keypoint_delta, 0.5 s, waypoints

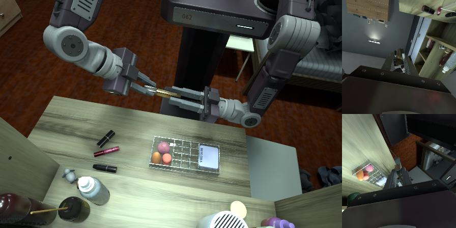R -21 449 381, 61 75 24, 18 -43 88, 19. L 55 467 375, -98 -14 13, -13 -3 -99, 34. Camera 652, 8 83 54, 100 -10 0

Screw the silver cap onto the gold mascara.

R500500500503492516497508484 L500501500501500508499500493
